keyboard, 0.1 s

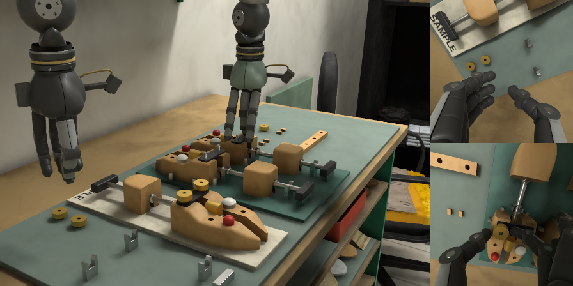R 76 329 1022, 0 100 0, -28 0 -96, 29, tips 0 -25 145, 23 87 140, 0 22 147, -23 88 141. L -221 281 664, 0 100 0, 49 0 -87, 20, tips 0 19 145, 23 -18 147, 0 -18 147, -23 -18 147. Base. Camera 1320, 0 34 94, 100 -1 0

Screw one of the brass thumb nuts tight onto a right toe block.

R> a1 f1 q12 index 0 3 -3 ring 0 2 -2 L> x1
